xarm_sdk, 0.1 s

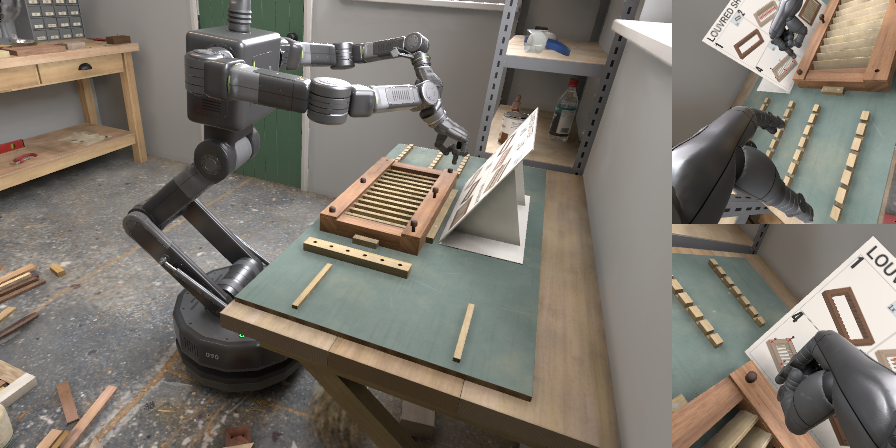R 670 46 890, 7 7 -99, 96 26 9, 0, tips 21 44 80, 16 55 126, 6 43 74, -10 40 66, -22 39 59. L 548 340 963, 0 -1 -100, -66 75 0, 96, tips 15 12 123, 24 -106 124, 6 -106 125, -10 -40 66, -22 -39 60. Base. Camera 643 -1271 1333, -20 86 -47, 97 26 5
right.set_servo_cartesian([669.8, 45.7, 889.8, 175.0, -2.9, 105.4])
right.set_gripper_position(0)
right.move_thumb(21.0, 44.1, 80.2)
right.move_index(16.0, 54.9, 126.5)
right.move_middle(6.1, 43.3, 74.3)
right.move_ring(-10.3, 40.0, 65.8)
right.move_little(-22.0, 39.0, 59.4)
left.set_servo_cartesian([548.2, 339.5, 963.2, -179.9, -0.4, -138.8])
left.set_gripper_position(850)
left.move_thumb(15.4, 12.1, 123.1)
left.move_index(23.6, -105.6, 124.3)
left.move_middle(6.2, -106.3, 125.4)
left.move_ring(-9.8, -40.1, 66.1)
left.move_little(-21.6, -39.1, 59.8)
base.move(0.0, 0.0, 0.0)

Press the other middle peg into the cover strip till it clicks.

right.set_servo_cartesian([659.1, -10.5, 891.7, 175.0, -2.9, 103.4])
right.move_thumb(20.5, 44.3, 80.3)
right.move_index(17.0, 47.9, 124.5)
right.move_middle(6.1, 43.3, 74.2)
right.move_ring(-10.3, 40.0, 65.7)
right.move_little(-21.9, 39.0, 59.3)
left.set_servo_cartesian([546.9, 339.3, 963.4, -179.9, -0.3, -138.8])
left.move_thumb(15.6, 11.6, 123.0)
left.move_index(23.5, -105.8, 124.7)
left.move_middle(6.1, -106.5, 125.7)
left.move_ring(-9.9, -40.4, 65.6)
left.move_little(-21.4, -39.1, 59.9)
base.move(-0.1, 0.0, 0.0)
